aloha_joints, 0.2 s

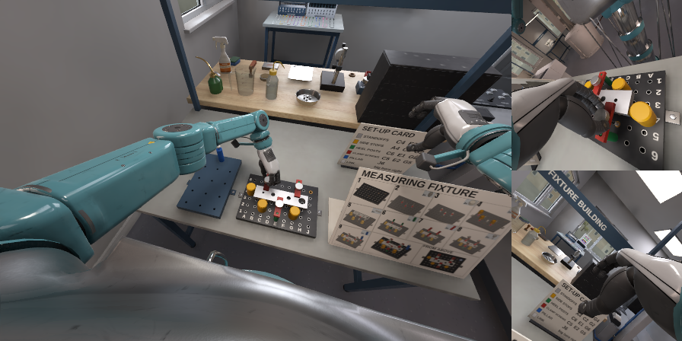R joints 43 63 -39 134 17 -69 62, 502 -269 384, 56 0 -83, 83 0 56, 65, tips 15 6 125, 24 87 125, 7 87 126. L joints 68 4 -85 31 111 -82 -111, 471 65 98, 0 0 -100, 65 76 0, 22, tips 16 -28 124, 24 -65 126, 7 -65 126. Torso joints 471. Base. Head 14 53. Camera 97 18 659, 58 15 -80, 25 -97 0
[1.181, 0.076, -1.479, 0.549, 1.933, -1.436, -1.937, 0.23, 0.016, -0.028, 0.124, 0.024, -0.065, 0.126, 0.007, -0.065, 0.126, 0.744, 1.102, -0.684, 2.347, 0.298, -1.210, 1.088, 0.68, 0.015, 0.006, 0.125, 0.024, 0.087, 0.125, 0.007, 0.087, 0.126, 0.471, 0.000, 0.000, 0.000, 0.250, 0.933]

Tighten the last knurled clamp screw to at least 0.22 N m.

[1.160, 0.183, -1.463, 0.741, 1.921, -1.319, -1.732, 0.24, 0.017, -0.027, 0.124, 0.024, -0.066, 0.126, 0.007, -0.066, 0.126, 0.745, 1.100, -0.685, 2.347, 0.298, -1.213, 1.087, 0.69, 0.015, 0.006, 0.125, 0.024, 0.086, 0.125, 0.007, 0.087, 0.126, 0.471, 0.000, 0.000, 0.000, 0.249, 0.933]
